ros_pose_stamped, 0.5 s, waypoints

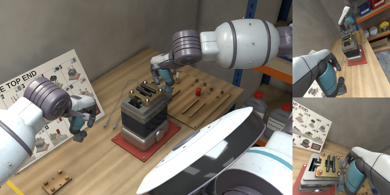R 599 -360 1048, 0 0 -100, 94 -34 0, 11, tips 24 36 133, 26 81 135, 9 54 92. L 617 -43 1047, 1 0 -100, -49 87 0, 12, tips 24 -35 134, 26 -81 136, 9 -54 93. Base. Camera -30 322 1786, 55 -53 -65, -70 -71 -1
right_pose: {position: {x: 0.5991, y: -0.3605, z: 1.0481}, orientation: {x: -0.819, y: -0.573, z: 0.001, w: 0.001}}
right_gripper: {position: 0.0109}
right_thumb: {thumb_x: 0.0238, thumb_y: 0.0359, thumb_z: 0.1331}
right_index: {index_x: 0.0259, index_y: 0.0805, index_z: 0.1350}
right_middle: {middle_x: 0.0089, middle_y: 0.0539, middle_z: 0.0922}
left_pose: {position: {x: 0.6174, y: -0.0434, z: 1.0468}, orientation: {x: -0.254, y: 0.967, z: 0.001, w: 0.003}}
left_gripper: {position: 0.0120}
left_thumb: {thumb_x: 0.0242, thumb_y: -0.0351, thumb_z: 0.1337}
left_index: {index_x: 0.0259, index_y: -0.0811, index_z: 0.1358}
left_middle: {middle_x: 0.0087, middle_y: -0.0540, middle_z: 0.0929}
base: {forward: 0.0000, left: 0.0000, turn_left: 0.000}

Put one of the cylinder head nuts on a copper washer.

right_pose: {position: {x: 0.5772, y: -0.5238, z: 0.9782}, orientation: {x: -0.842, y: -0.540, z: 0.001, w: 0.000}}
right_gripper: {position: 0.0104}
right_thumb: {thumb_x: 0.0239, thumb_y: 0.0360, thumb_z: 0.1331}
right_index: {index_x: 0.0259, index_y: 0.0790, index_z: 0.1345}
right_middle: {middle_x: 0.0089, middle_y: 0.0539, middle_z: 0.0932}
left_pose: {position: {x: 0.6171, y: -0.0434, z: 1.0469}, orientation: {x: -0.255, y: 0.967, z: 0.001, w: 0.003}}
left_thumb: {thumb_x: 0.0243, thumb_y: -0.0344, thumb_z: 0.1338}
left_index: {index_x: 0.0260, index_y: -0.0811, index_z: 0.1358}
left_middle: {middle_x: 0.0087, middle_y: -0.0540, middle_z: 0.0931}
base: {forward: -0.0001, left: -0.0001, turn_left: 0.000}
